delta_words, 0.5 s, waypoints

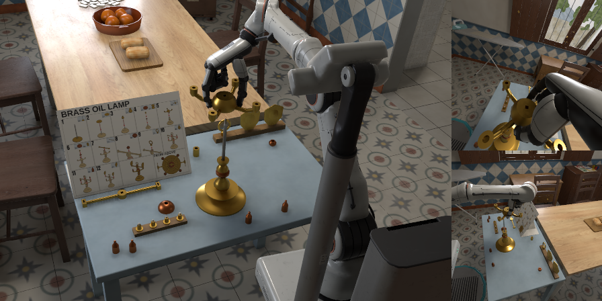R 39 851 1335, 4 94 -33, -98 -2 -19, 47, tips 21 20 176, 21 112 178, 9 64 89, -14 60 80, -31 59 72. Camera 1975, 3 62 79, 100 -5 0

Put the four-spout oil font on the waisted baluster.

R right 7 down 3 near 34 tipright 1 close 15t502526496i503474496m500500500r500500500l501500500
